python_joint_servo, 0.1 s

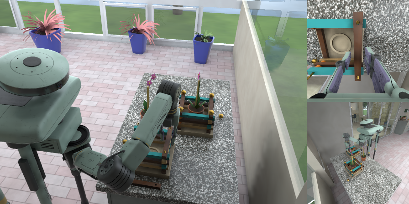R joints 45 114 -60 104 -57 110 -17, 608 97 156, 0 0 -100, 100 -3 0, 35. Torso joints 610. Base. Camera 688 -748 967, -14 80 -59, 99 17 0
arm.servo_j([0.790, 1.995, -1.043, 1.813, -0.998, 1.927, -0.295])
arm.gripper.move(0.035)
torso.move(0.610)
base.move(0.000, 0.000, 0.000)

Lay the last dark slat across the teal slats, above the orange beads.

arm.servo_j([0.810, 2.023, -1.013, 1.779, -0.967, 1.953, -0.272])
